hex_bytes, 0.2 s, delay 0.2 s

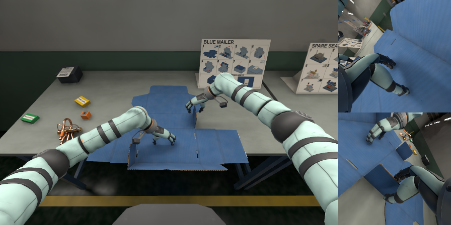R 134 529 483, 0 100 8, -100 0 3, 40, tips 13 13 104, 17 66 105, 4 65 106. L -26 580 325, 1 100 1, -100 1 1, 68, tips 13 2 104, 18 -80 105, 4 -78 105. Base. Head 0 45. Camera 1444, 0 75 67, 100 0 0

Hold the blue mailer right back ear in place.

8018047FF800800800AA480081A8008007DC8008007D280080180480080080080024D8008008008008008008007EF802800800800800800
